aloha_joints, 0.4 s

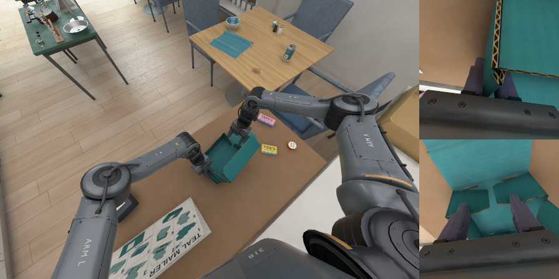R joints 73 52 -98 86 -65 9 12, 459 -299 80, -13 27 -95, -94 -35 3, 66. L joints 75 -5 -120 64 -53 33 7, 347 -88 37, -53 -23 -82, 38 -92 1, 22. Torso joints 476. Base. Camera 216 -26 807, 38 -18 -91, -42 -91 0
[1.310, -0.093, -2.102, 1.122, -0.930, 0.579, 0.119, 0.23, 1.274, 0.911, -1.714, 1.498, -1.143, 0.155, 0.216, 0.71, 0.476, 0.000, 0.000, 0.000]

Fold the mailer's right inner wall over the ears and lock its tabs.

[1.294, -0.163, -2.154, 1.028, -0.977, 0.636, 0.119, 0.16, 1.249, 0.919, -1.722, 1.516, -1.108, 0.121, 0.222, 0.71, 0.475, 0.000, 0.000, 0.000]
